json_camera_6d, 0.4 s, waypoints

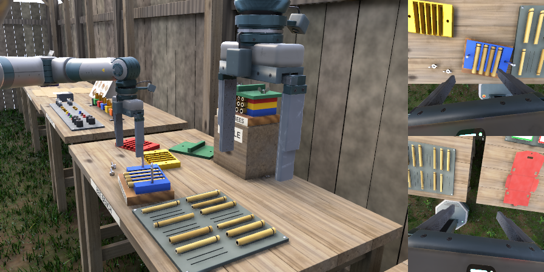R 73 30 531, -2 96 28, 51 25 -82, 128. L -248 39 1163, -2 96 28, 63 23 -74, 128. Base. Camera 495, 2 -96 -28
{"right": {"position": [0.073, 0.030, 0.531], "rotation": [0.860, -0.123, 0.496, 0.510, 0.248, -0.824], "gripper": 0.128}, "left": {"position": [-0.248, 0.039, 1.163], "rotation": [0.774, -0.163, 0.611, 0.633, 0.226, -0.741], "gripper": 0.128}, "base": [0.000, 0.000, 0.000]}

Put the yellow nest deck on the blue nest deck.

{"right": {"position": [0.074, 0.030, 0.531], "rotation": [0.860, -0.124, 0.495, 0.510, 0.247, -0.824], "gripper": 0.128}, "left": {"position": [-0.215, 0.008, 1.283], "rotation": [0.253, -0.265, 0.930, 0.967, 0.085, -0.239], "gripper": 0.128}, "base": [0.000, -0.001, 0.000]}
